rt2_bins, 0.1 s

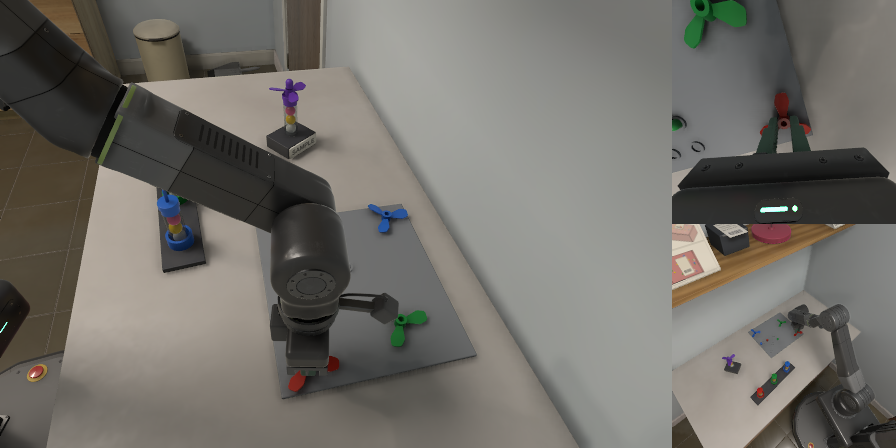R 648 17 29, 0 0 -100, 5 -100 0, 17. Base. Camera 670 -244 573, 1 69 -72, 100 4 5

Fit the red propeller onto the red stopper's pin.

0 127 130 133 128 128 128 227 128 128 128
